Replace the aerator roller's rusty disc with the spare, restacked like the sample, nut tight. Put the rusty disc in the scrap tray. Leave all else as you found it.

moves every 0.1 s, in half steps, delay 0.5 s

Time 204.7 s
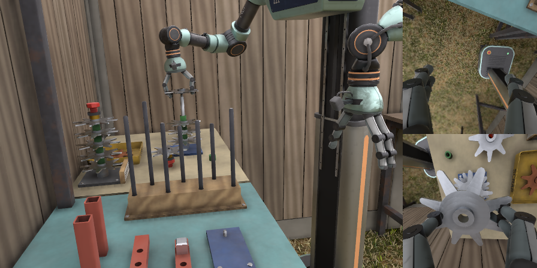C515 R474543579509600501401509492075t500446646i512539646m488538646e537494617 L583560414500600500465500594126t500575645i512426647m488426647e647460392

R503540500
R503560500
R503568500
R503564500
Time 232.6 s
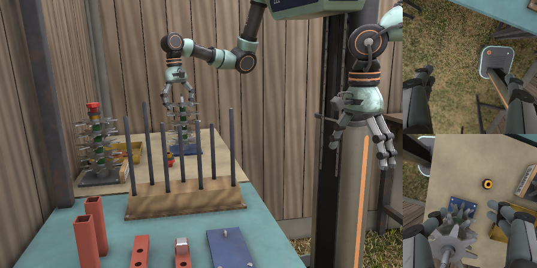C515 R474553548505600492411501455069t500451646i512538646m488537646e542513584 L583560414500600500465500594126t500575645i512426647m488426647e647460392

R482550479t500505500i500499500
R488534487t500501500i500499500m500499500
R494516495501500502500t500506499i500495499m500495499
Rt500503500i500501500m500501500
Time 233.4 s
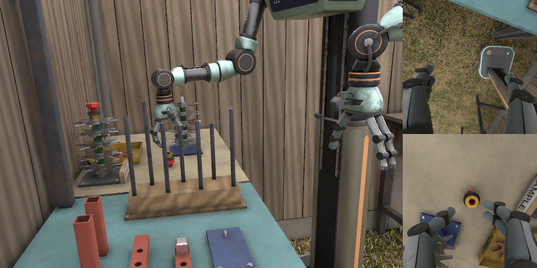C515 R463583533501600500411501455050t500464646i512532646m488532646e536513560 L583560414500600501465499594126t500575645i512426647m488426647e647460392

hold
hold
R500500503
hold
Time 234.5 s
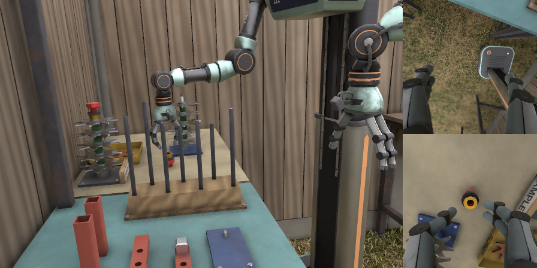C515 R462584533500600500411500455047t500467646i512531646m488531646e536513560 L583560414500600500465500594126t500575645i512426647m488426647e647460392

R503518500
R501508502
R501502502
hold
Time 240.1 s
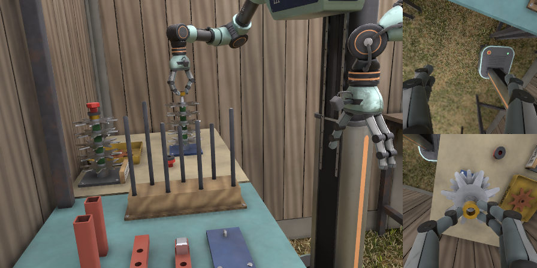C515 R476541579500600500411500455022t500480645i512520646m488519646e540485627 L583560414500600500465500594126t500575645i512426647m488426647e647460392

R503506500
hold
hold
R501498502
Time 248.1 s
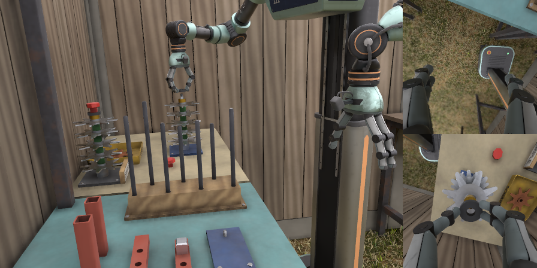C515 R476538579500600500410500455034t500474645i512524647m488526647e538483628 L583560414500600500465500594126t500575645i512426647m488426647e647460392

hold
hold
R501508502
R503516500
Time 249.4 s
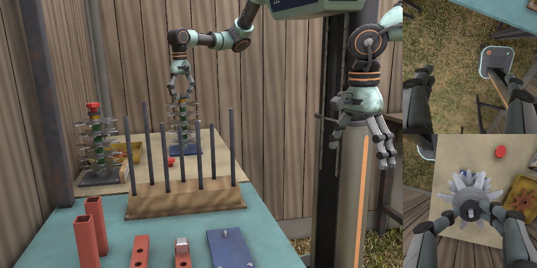C515 R477545579500600500410500455034t500474645i512524647m488526647e542489624 L583560414500600500465500594126t500575645i512426647m488426647e647460392

R501496502500502500500t500497500i500503500m500503500
R501480502500502500500t500497500i500504500m500504500
R501464502500498500500t500494500i500508500m500507500
R494460499500480500500t500494500m500505500
R486464495501464502500
R478470486501452502500
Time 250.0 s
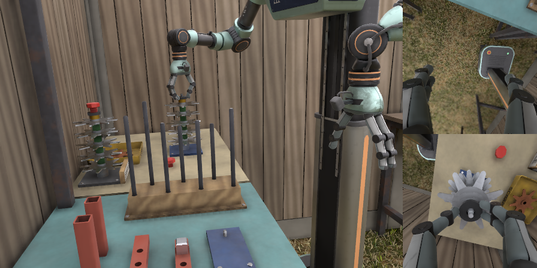C515 R477545579500600500411500455037t500472645i512526647m488528647e542490624 L583560414500600500465500594126t500575645i512426647m488426647e647460392

R472476478501444502500
R470488472502440503500
R469498468502438503500
R473506463504440502500
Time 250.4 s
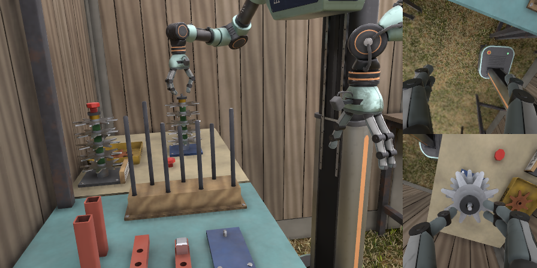C515 R476540579500600500413500450048t500467645i512532647m488533647e539486626 L583560414500600500465500594126t500575645i512426647m488426647e647460392

R476514460504440502500
R479522458504440502500
R481528457504440502500
R483536453503440500500
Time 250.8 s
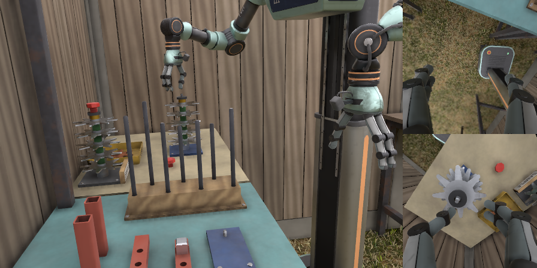C515 R469535574497600501443499418052t500465645i512534647m488534647e535493618 L583560414500600500465500594126t500575645i512426647m488426647e647460392

R486542453503440500500
R489546454503438500500
R490550453503438500500
R493552456503440498500
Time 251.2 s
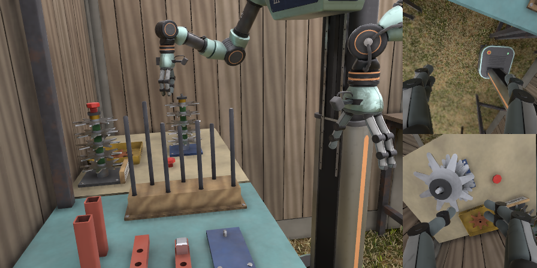C515 R464539565496600502484501401052t500465645i512534647m488534647e533504602 L583560414500600500465500594126t500575645i512426647m488426647e647460392

R495556456503440498500
R497560455502440499500
R498560457500442497500
R501562460500442497500
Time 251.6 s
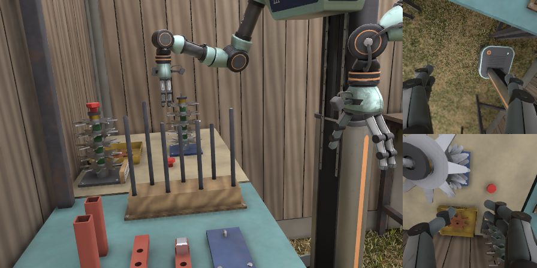C515 R461547556495600502522503403052t500465645i512534647m488534647e534510585 L583560414500600500465500594126t500575645i512426647m488426647e647460392

R505566462500438497500
R506564468499440498500
R509564471498442497500
R511564477498444497500
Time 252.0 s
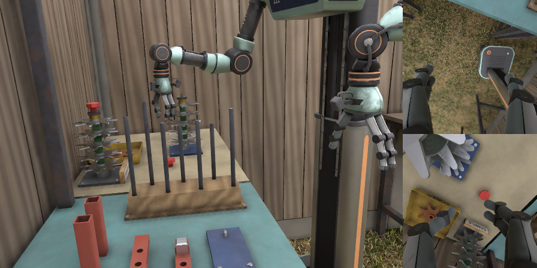C515 R459561545496600502566504425052t500465645i512534647m488534647e535513572 L583560414500600500465500594126t500575645i512426647m488426647e647460392

R513558483499448498500
R510546490500460500500
R508534497500474500500
R504518499
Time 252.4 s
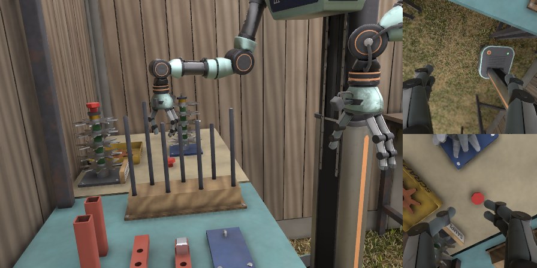C515 R460575537498600501592502460052t500465645i512534647m488534647e536513564 L583560414500600500465500594126t500575645i512426647m488426647e647460392

hold
R501498502
hold
hold
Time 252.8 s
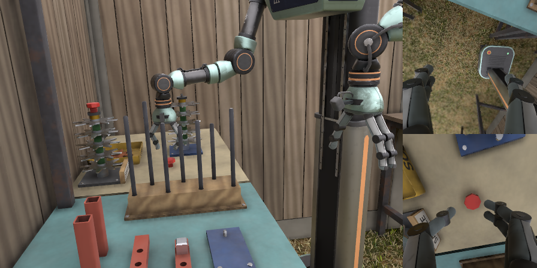C515 R462587533500600501600500493052t500465645i512534647m488534647e535513560 L583560414500600500465500594126t500575645i512426647m488426647e647460392

hold
R503514500
R506530498500502500500
R504540499
R504542502
R502534503
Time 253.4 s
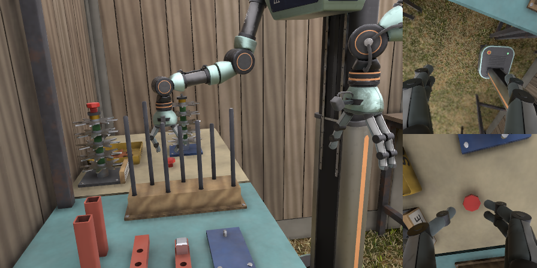C515 R462589533500600501600500496052t500465645i512534647m488534647e535513559 L583560414500600500465500594126t500575645i512426647m488426647e647460392

R501522502
R501512502
hold
hold
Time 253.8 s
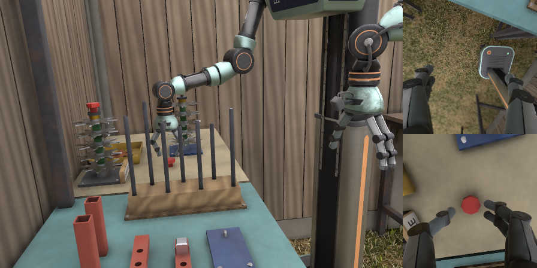C515 R463594532500600501600500495052t500465645i512534647m488534647e534512558 L583560414500600500465500594126t500575645i512426647m488426647e647460392

hold
Rt500508500i500491500m500492500
R500498503t500512500i500488500m500488500
Rt500512500i500488500m500488500
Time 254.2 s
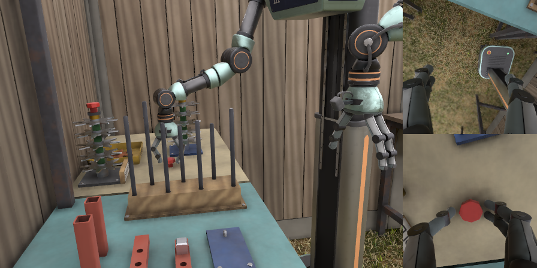C515 R463600533500600501600500495052t500465645i512534647m488534647e532511557 L583560414500600500465500594126t500575645i512426647m488426647e647460392

Rt500502499i500498499m500498499
Rt500512496i500492497m500492497
Rt500523491i500483494m500483494
Rt500529488i500478493m500478493
Ri500479493
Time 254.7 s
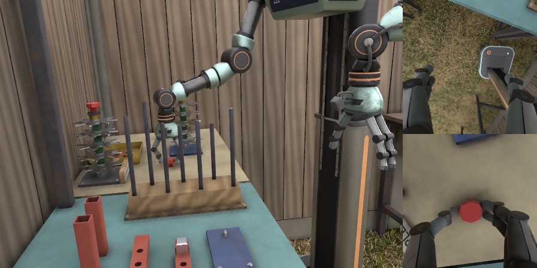C515 R463600533500600501600500495041t500471645i512528647m488529647e532511557 L583560414500600500465500594126t500575645i512426647m488426647e647460392

R501490502t500529488i500477492m500476492
R501480502t500528488
R499464506500496503500
R497446512501494504500
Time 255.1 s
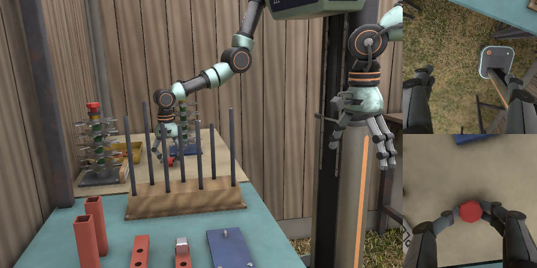C515 R463600533500600501600500495035t500474645i512526646m488526646e532511557 L583560414500600500465500594126t500575645i512426647m488426647e647460392

R496424518500490507500
R498408524500488510500
R500396530501488512500
R502392533503488510500
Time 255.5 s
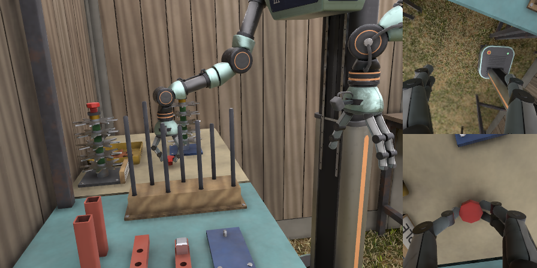C515 R463597533500600501600500495034t500474645i512525646m488526646e533512558 L583560414500600500465500594126t500575645i512426647m488426647e647460392

R507390537503486510500
R511394542501486509500
R516398550502484506500
R521402556502484503500
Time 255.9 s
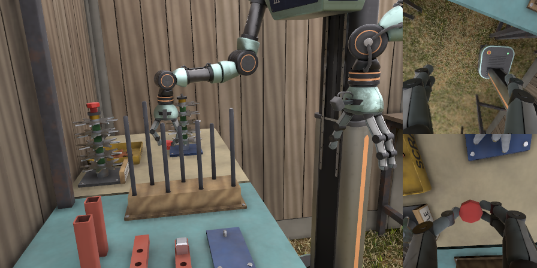C515 R462583536494600501600506501034t500474645i512525646m488526646e539514562 L583560414500600501465500594126t500575645i512426647m488426647e647460392

R525406566503482498500
R530416572501482492500
R532432581501482487500
R532448588500484483500
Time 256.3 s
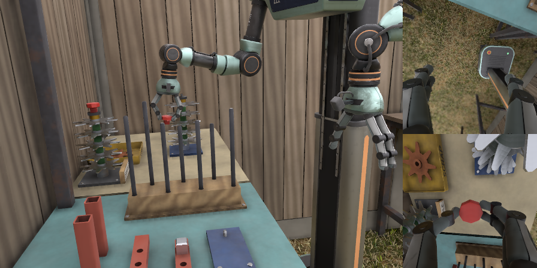C515 R463558544486599501598514512034t500474645i512525646m488526646e544515571 L583560414500600501465500594126t500575645i512426647m488426647e647460392

R528468583500486483500
R526484577499488486500
R520496562500492490500
R513504542498496494500
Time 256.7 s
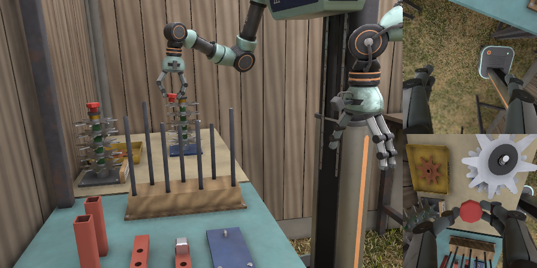C515 R469539558487599501596512526034t500474645i512525646m488526646e541511591 L583560414500600501465499594126t500575645i512426647m488426647e647460392

R507504520
R503502508
R501500502
hold
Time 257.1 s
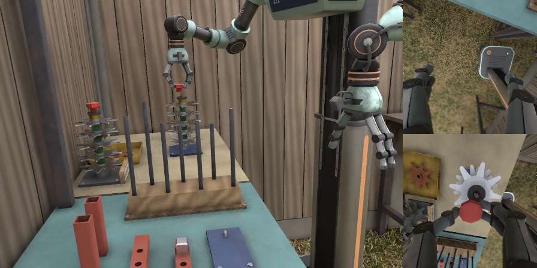C515 R475533575498600501594501535034t500474645i512525646m488526646e537491621 L583560415500600500465500594126t500575645i512426647m488426647e647460392

hold
R501502502
R500506503
R500514503
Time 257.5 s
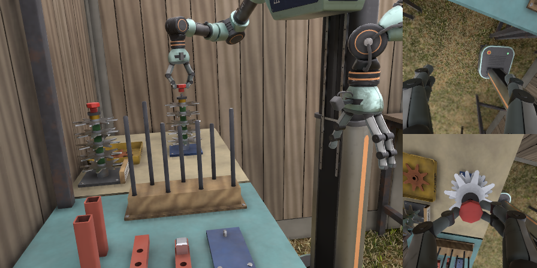C515 R476534579500600500593500536034t500474645i512525646m488526646e537480630 L583560414500600500465500594126t500575645i512426647m488426647e647460392

R500520500
R502514499
R503512500
R503512500500500500500
hold
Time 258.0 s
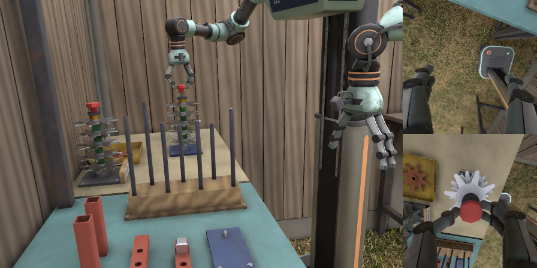C515 R475535579500600500593500536034t500474645i512525646m488526646e537481629 L583560414500600500465500594126t500575645i512426647m488426647e647460392

R501498502500502500500
R501498502500536500500
R498500501501580502500
R500500500501604502500
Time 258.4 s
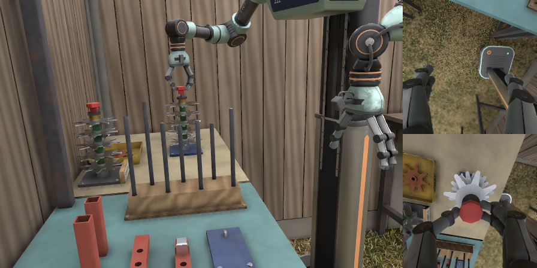C515 R476537579500600500593500536034t500475644i512525646m488526646e538484628 L583560414500600500465500594126t500575645i512426647m488426647e647460392

R500498500500610503500
R498500501498612501500
R498500501500612500500
R499498498501612502500
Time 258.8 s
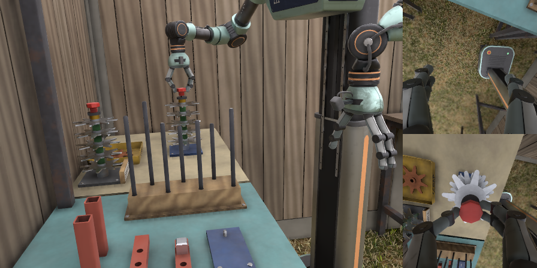C515 R476538579500600500596500527034t500475644i512525646m488526646e538484627 L583560414500600500465500594126t500575645i512426647m488426647e647460392

R497500500501612502500
R497500500500612503500
R497498500501612502500
R496500498500612500500
